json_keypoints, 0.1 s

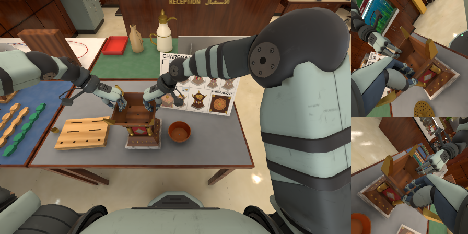R 467 90 221, 0 2 -100, 0 100 2, 4, tips 13 31 104, 20 48 105, 1 49 105, -8 36 47. L 467 233 221, 1 1 -100, 0 100 1, 5, tips 12 -31 104, 19 -48 106, 5 -49 105, -9 -36 47. Base. Head 0 55. Camera 127 2 657, 57 0 -82, 0 -100 0
{"right": {"points": [466.6, 86.7, 341.4, 466.7, 77.4, 221.2, 466.8, 101.8, 221.8], "thumb": [12.6, 31.1, 104.0], "index": [20.0, 47.5, 105.0], "middle": [1.1, 48.6, 104.9], "ring": [-8.4, 35.8, 46.7]}, "left": {"points": [465.6, 232.5, 340.6, 466.8, 245.5, 220.6, 466.8, 220.7, 220.5], "thumb": [12.3, -31.3, 104.0], "index": [19.1, -48.2, 105.8], "middle": [4.9, -49.4, 105.3], "ring": [-9.1, -36.3, 46.9]}, "base": [0.0, 0.0, 0.000], "head": [0.002, 0.966]}

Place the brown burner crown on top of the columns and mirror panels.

{"right": {"points": [468.2, 85.7, 339.8, 469.0, 77.6, 219.6, 468.9, 97.6, 219.9], "thumb": [15.4, 49.7, 96.1], "index": [18.5, 39.9, 102.2], "middle": [4.3, 37.9, 100.1], "ring": [-8.4, 35.8, 46.6]}, "left": {"points": [465.4, 230.9, 338.7, 467.0, 243.3, 218.9, 467.0, 223.4, 218.5], "thumb": [13.8, -50.2, 96.0], "index": [18.0, -36.0, 101.6], "middle": [4.4, -39.2, 100.0], "ring": [-9.1, -36.4, 47.0]}, "base": [0.0, -0.1, 0.000], "head": [0.000, 0.965]}
